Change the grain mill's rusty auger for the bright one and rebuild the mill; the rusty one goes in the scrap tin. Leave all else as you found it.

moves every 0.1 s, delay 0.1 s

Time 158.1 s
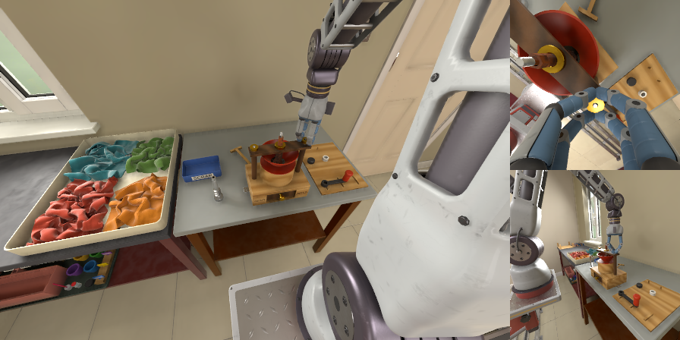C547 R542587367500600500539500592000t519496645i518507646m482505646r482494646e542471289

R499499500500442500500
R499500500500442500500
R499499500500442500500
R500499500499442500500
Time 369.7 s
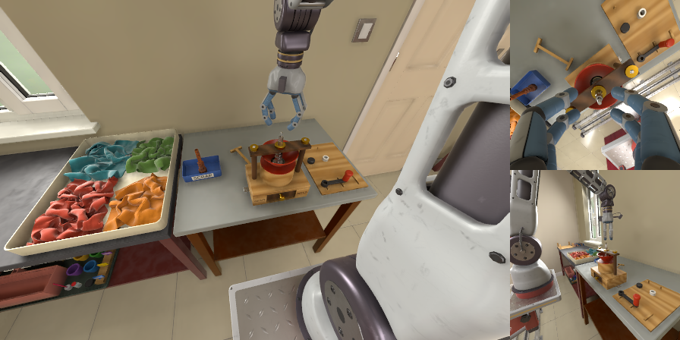C547 R525571369500600500594500465048t519468647i518532647m482532647r482468647e538470285

R546525520500490500500
R545527519500490500500
R545529519500490499500
R543530519500490499500
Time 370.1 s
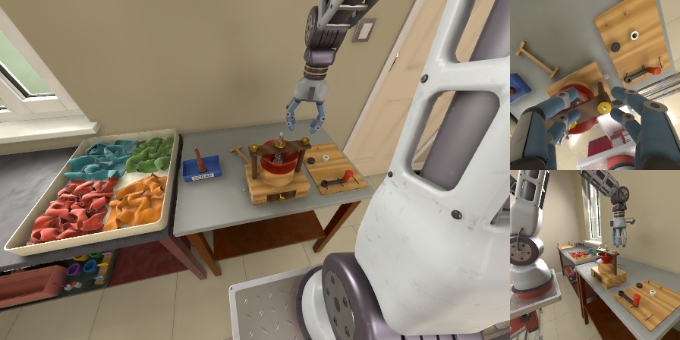C547 R542580376499600500597501477048t519468647i518532647m482532647r482468647e542473294

R543531519501491500500
R542533519501491500500
R541535518500490499500
R538537517500490499500
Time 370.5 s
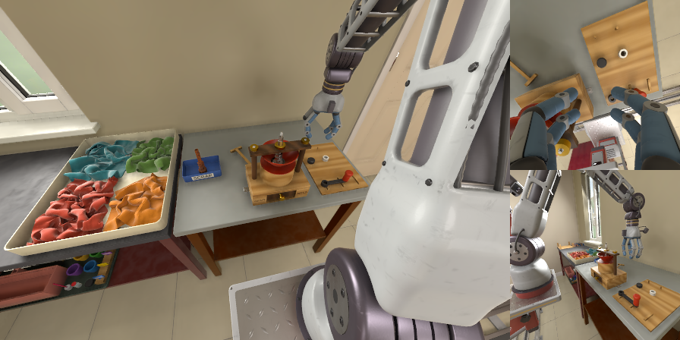C547 R562595385499600500600501493048t519468647i518532647m482532647r482468647e551481310

R537538516501490500500
R534541515501490500500
R531543514500490500500
R524543510500490499500
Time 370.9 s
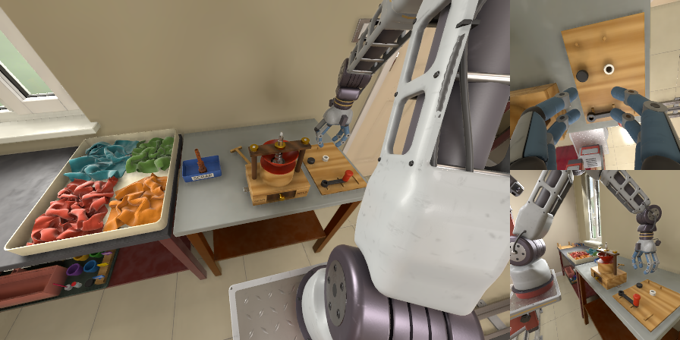C547 R576609391499600500600501506048t519468647i518532647m482532647r482468647e558488319

R518539507501491499500
R510531505501494500500
R506523503500496500500
R503514501
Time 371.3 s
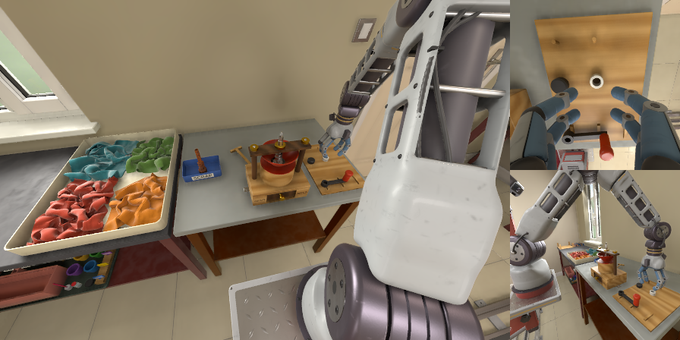C547 R584627395500600500598500519048t519468647i518532647m482532647r482468647e565500330

R501507500
R500502500501499500500
hold
R500500500
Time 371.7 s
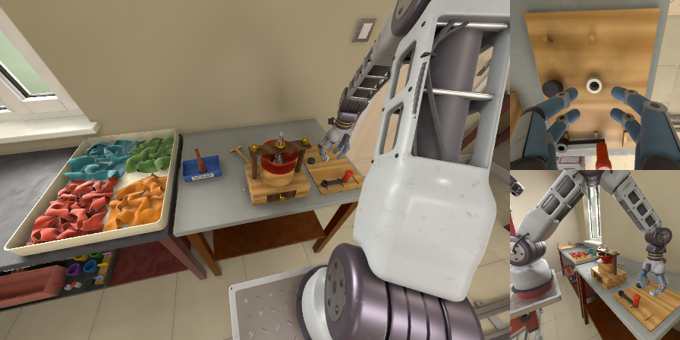C547 R585629395500600500598500520048t519468647i518532647m482532647r482468647e565501331

hold
hold
R500504500t500504500i500496500m500496500r500504500
R499508500t500506500i500495500m500495500r500505500
R499515500i500495500m500495500r500505500
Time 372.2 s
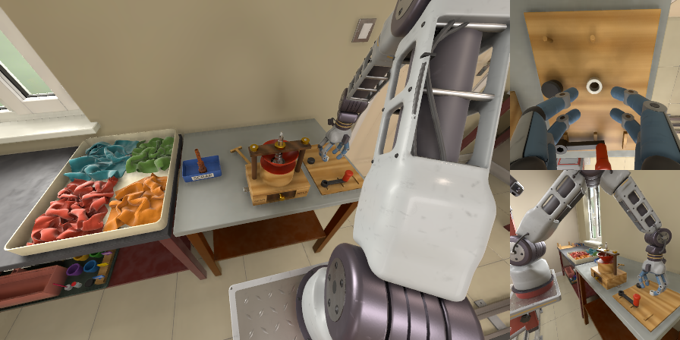C547 R585630395500600500598500521045t519470647i518530647m482530647r482470647e565501331

R499518500t500506500i500495500m500495500r500505500
R500516500t500506500i500495500m500495500r500505500
R500511500t500506500i500495500m500495500r500505500
Rt500506500i500495500m500495500r500505500
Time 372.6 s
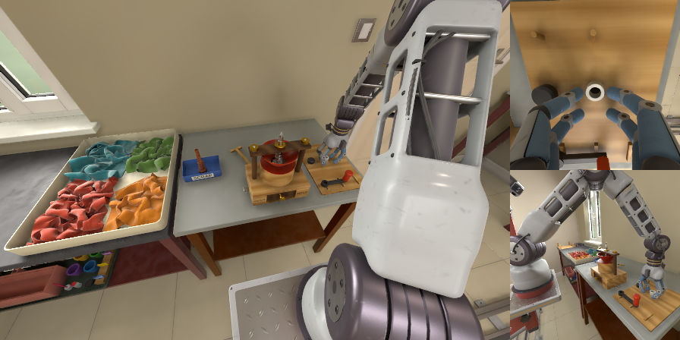C547 R584637395500600500598500521029t519478647i518524647m482523647r482477647e566505335

Rt500506500i500495500m500495500r500505500
R500500500t500506500i500495500m500495500r500505500
Rt500500499i500499500m500495500r500505500
Rm500495500r500505500
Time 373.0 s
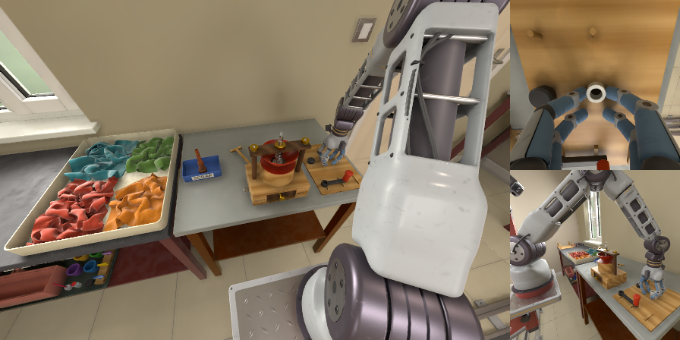C547 R584638395500600500598500521025t519482647i518522648m482518647r482482647e566505335

Ri500499499m500495500r500505500
Rm500495500r500505500
Rm500495500r500505500
Rm500495500r500505500
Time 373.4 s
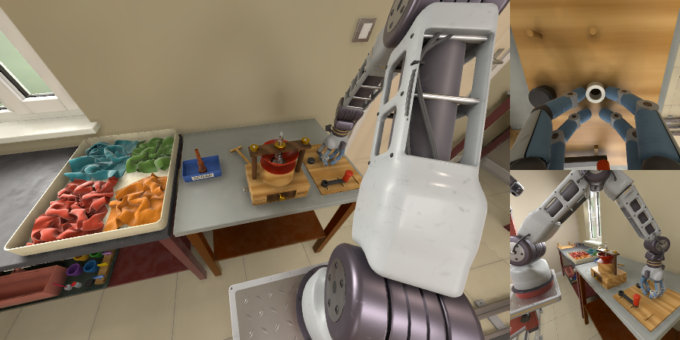C547 R584638395500600500598500521026t519480647i518522647m482513647r482487647e566505335

Rm500495500r500505500
Rm500495500r500506500
Ri500498499m500499499r500501499
Rt500505499i500492498m500494497r500506497
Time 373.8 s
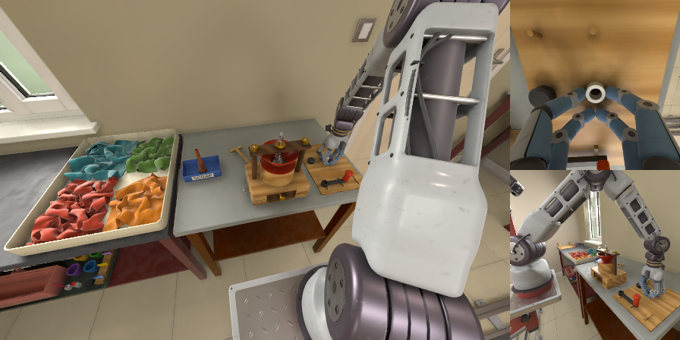C547 R584638395500600500598500521026t519480646i518522647m482507647r482493647e566505335

Rt500509497i500486496m500488494r500512494
Rt500512495i500483494m500485492r500515492
Rt500511496m500486493r500514493
Rt500512496i500483494m500486493r500514493
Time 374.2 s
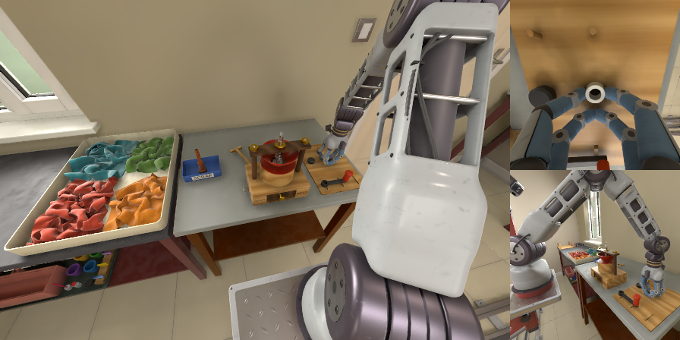C547 R584638395500600500598500521022t519482646i518520646m482506645r482495645e566505335

Rt500511496
hold
hold
R500496500
R500491500
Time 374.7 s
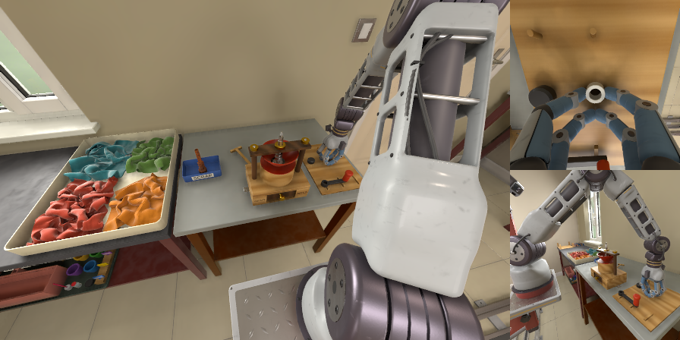C547 R584637395500600500598500521022t519482646i518520646m482506645r482495645e566505335

R500481500
R499473499
R496462498
R493455496
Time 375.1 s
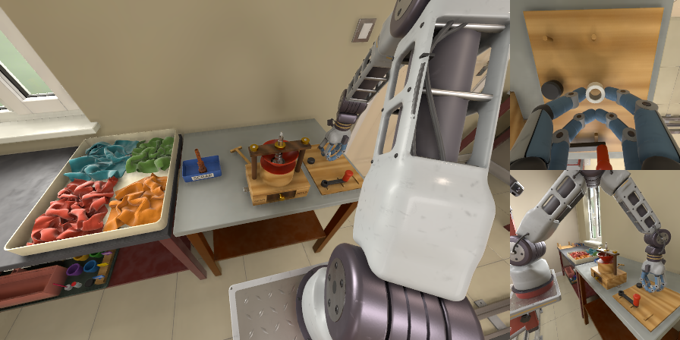C547 R584627395500600500598500521022t519482646i518520646m482506645r482495645e564499329

R489450494
R485451492499500500500
R480452489
R476454486
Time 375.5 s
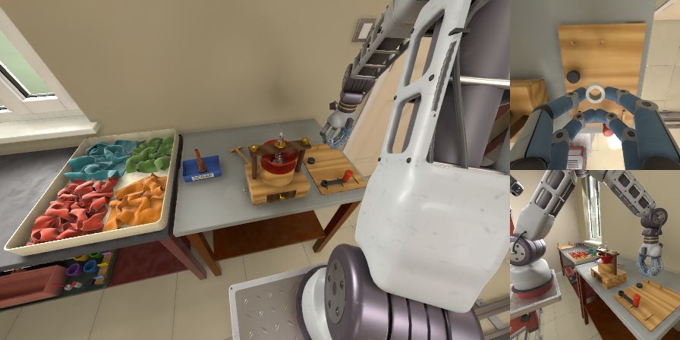C547 R579608392500600500598500521022t519482646i518520646m482506645r482495645e560490321

R472457483
R468461481
R464465479
R462468478
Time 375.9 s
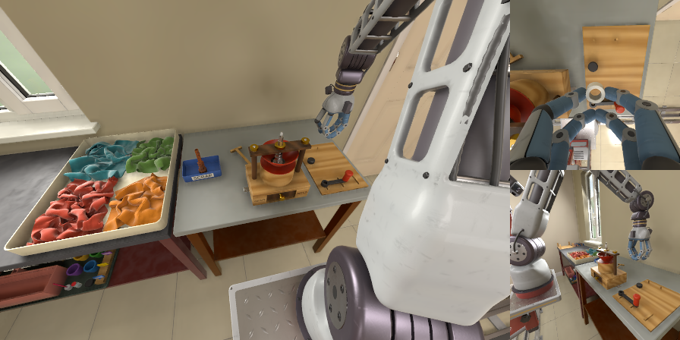C547 R566591384500600500598500521022t519482646i518520646m482506645r482495645e552480307

R460471477
R459474476
R458477475
R457478475
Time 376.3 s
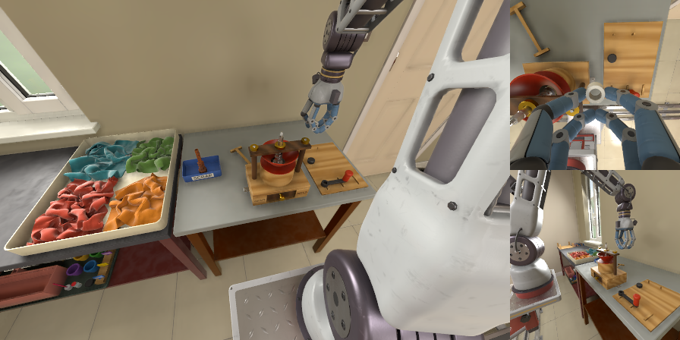C547 R549579374500600500598500521022t519482646i518520646m482506645r482495645e545473293

R456479474
R457482474
R461487477
R467492481
